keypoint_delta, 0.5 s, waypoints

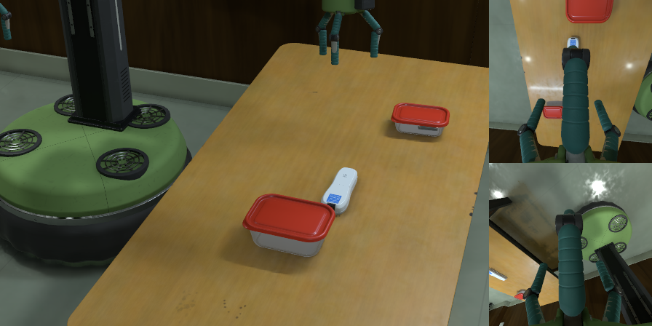R -539 657 1519, 0 100 0, -94 0 35, 102. L 173 667 1399, 1 97 -26, -99 -3 -13, 102. Camera 951, -1 54 84, 100 2 0

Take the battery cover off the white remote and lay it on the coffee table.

R500620500 L500620499
